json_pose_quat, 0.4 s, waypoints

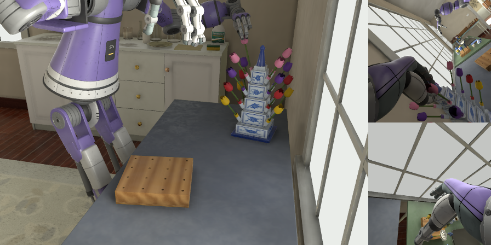R 538 -430 526, 0 0 -100, 97 -26 0, 96, tips 15 -12 123, 21 106 124, 4 106 125, -13 107 122. L 369 451 367, 44 -40 -80, -36 74 -57, 21, tips 15 -28 125, 24 -63 126, 7 -65 125, -10 -40 64. Base. Camera 836 -944 622, -43 81 -40, 88 47 1
{"right": {"position": [0.538, -0.430, 0.526], "rotation": [0.002, 0.793, 0.609, 0.000], "gripper": 0.096, "thumb": [0.015, -0.012, 0.123], "index": [0.021, 0.106, 0.124], "middle": [0.004, 0.106, 0.125], "ring": [-0.013, 0.107, 0.122]}, "left": {"position": [0.369, 0.451, 0.367], "rotation": [0.172, -0.243, 0.918, -0.263], "gripper": 0.021, "thumb": [0.015, -0.028, 0.125], "index": [0.024, -0.063, 0.126], "middle": [0.007, -0.065, 0.125], "ring": [-0.010, -0.040, 0.064]}, "base": [0.000, 0.000, 0.000]}

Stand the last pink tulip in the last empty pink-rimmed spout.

{"left": {"position": [0.374, 0.450, 0.360], "gripper": 0.018, "thumb": [0.015, -0.030, 0.124], "index": [0.024, -0.061, 0.125], "ring": [-0.010, -0.040, 0.065]}}
